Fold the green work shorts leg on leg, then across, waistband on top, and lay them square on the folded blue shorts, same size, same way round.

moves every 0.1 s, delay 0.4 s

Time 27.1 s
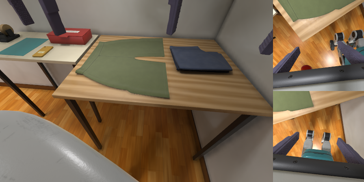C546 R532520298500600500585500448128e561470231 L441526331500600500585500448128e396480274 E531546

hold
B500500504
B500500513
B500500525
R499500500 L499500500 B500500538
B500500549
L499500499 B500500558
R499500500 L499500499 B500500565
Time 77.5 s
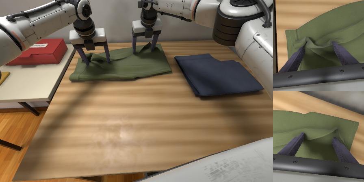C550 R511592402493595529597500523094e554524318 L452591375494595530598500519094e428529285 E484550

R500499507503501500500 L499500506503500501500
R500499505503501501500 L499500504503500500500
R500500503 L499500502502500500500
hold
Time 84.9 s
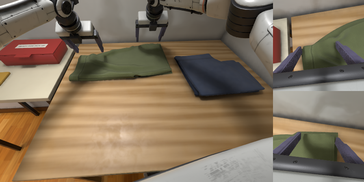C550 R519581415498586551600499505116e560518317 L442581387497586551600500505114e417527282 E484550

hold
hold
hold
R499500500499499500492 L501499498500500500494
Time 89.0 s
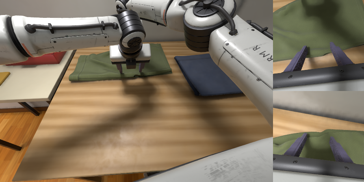C550 R491589409497587550600499507076e537525315 L494589355496586550600500507076e431522285 E484550

L500503500
hold
hold
R500503500499499500493 L500502500499500500493
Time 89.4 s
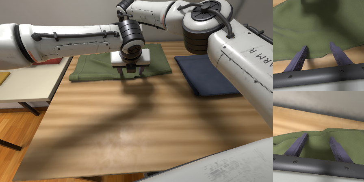C550 R491592409497587550600500507076e537527315 L494592355496586550600500507076e431525285 E484550

hold
R500503500500500500500
R500502500500500500504 L500502500500500500504
hold
hold
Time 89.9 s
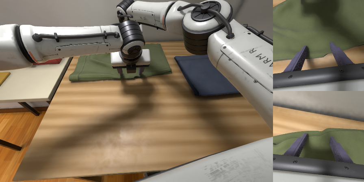C550 R491593409497587550600500507076e537527316 L494593355496586550600500507076e431525286 E484550

hold
R500503500499500500493 L500502500499500500493
hold
hold
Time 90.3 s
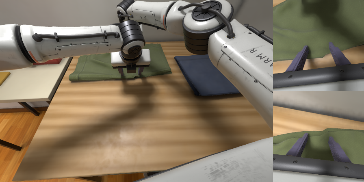C550 R490593409496586550600500508070e538527316 L494593355496586550600500507070e431525286 E484550

R500502500500500500504 L500502500500500500504
hold
hold
R500503499500500500494 L500502500499500500494
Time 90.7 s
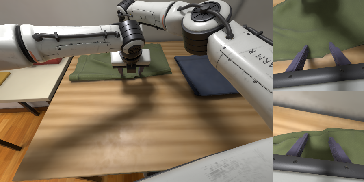C550 R490593409496587550600500507070e537527316 L494593355496587550600500507070e432525286 E484550

hold
L500502500500500500493
L500502500500500500504
hold
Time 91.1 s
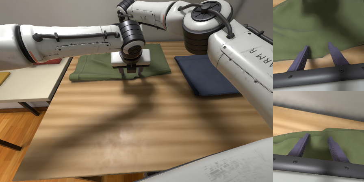C550 R490593409496586550600500507064e538527316 L494593355496586550600500507064e432525286 E484550

hold
R500502500499500499493 L500502500500500500494
hold
L500502500499500499493
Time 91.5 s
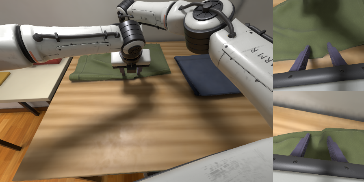C550 R490593409496586551600500507058e538527316 L494593355496586550600500507058e432525286 E484550

hold
R500503500
hold
R500502500500500500494 L500502500500500500493
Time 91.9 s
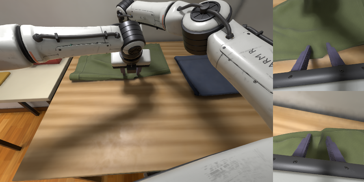C550 R490593409497587550600499507051e537527316 L495593355496586551600500507052e432525286 E484550

hold
hold
hold
hold
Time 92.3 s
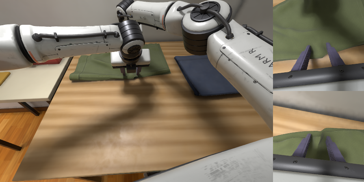C550 R490593409497586550600499507051e537527316 L494593355497586550600500507045e431525286 E484550

hold
R501503500499500500494 L500502500499500500494
hold
hold
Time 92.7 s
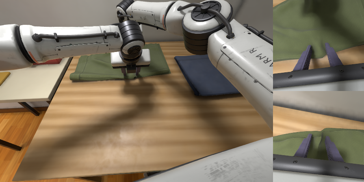C550 R490593409497586550600499507045e537527316 L494593355496586550600500507045e431525286 E484550

hold
hold
hold
R500503500500500500494 L500502500500500500494
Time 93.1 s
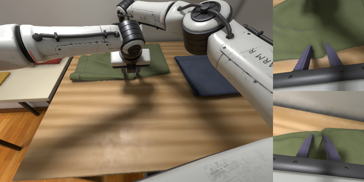C550 R491593409497587550600500507039e537527316 L494593355496587550600500507045e431525286 E484550

hold
hold
hold
hold
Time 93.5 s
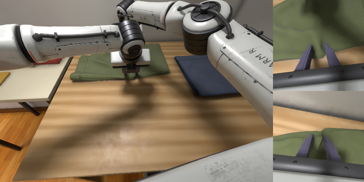C550 R490593409497587550600500507039e537527316 L495593355496587550600500507034e431525286 E484550

hold
R500503500499500500493 L500502500499500500493
hold
hold
L500502500500500500504
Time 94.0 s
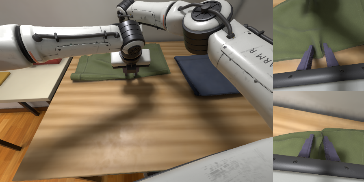C550 R490593409497586550600500507034e538527316 L495593355496586550600500507034e431525286 E484550

hold
hold
R500503499500500500494 L500502500499500500494
hold
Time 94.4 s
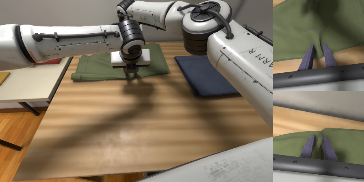C550 R491593409497587550600500507027e537527316 L494593355496587550600500507029e432525286 E484550

hold
L500502500500500500500
hold
hold
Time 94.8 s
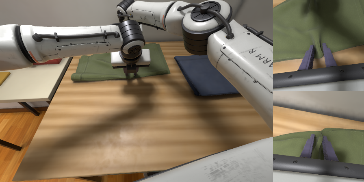C550 R491593409497586550600500507027e538527316 L495593355496587550600500507028e432525286 E484550

R500503500499500500494 L500502500500500500494
hold
hold
L499502500499500500500
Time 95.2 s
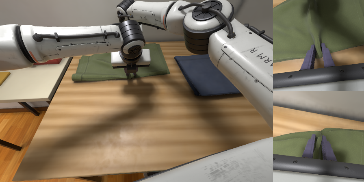C550 R490593409497586550600500507022e538527316 L495593355496586550600500507022e432525286 E484550

R501503500500500500492 L499502500499500500492
R501503500500500499492 L500502500499500500492
R500503500499500499494 L500503500499500500494
R500503500499500500494 L500502500500500500494
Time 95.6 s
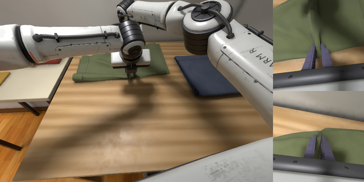C550 R490593409496587550600500507016e538527316 L495593355496586551600500507017e431525286 E484550

L500502500500500500494
hold
hold
hold
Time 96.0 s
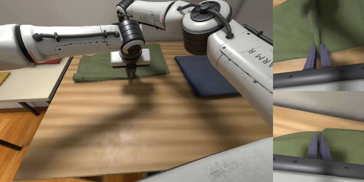C550 R490592409497587550600499507008e537527316 L494593355496586550600500508012e432525286 E484550

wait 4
R501501500 L500500499
R501499500 L501498499
R501495500 L501494499
R501490500 L501490499
R500487499 L500487499e499490498
R500486499 L500486499
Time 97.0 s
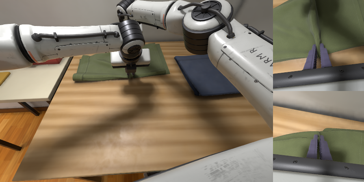C550 R490592409496587550600500508007e538527316 L494592355496586550600500508012e431525285 E484550

R501485499 L501485498
R501484499500500500490 L501484499
R500482499 L500483498
R500481498 L500481498
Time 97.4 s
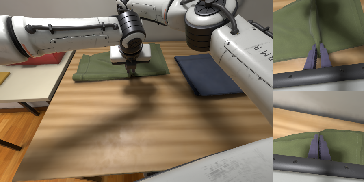C550 R491588409497587550600500508004e538525315 L494587354496586550600500508012e431522285 E484550

R500480498 L500479497
R501479498 L500479497
R500479498 L501479497
R500480498 L500481497
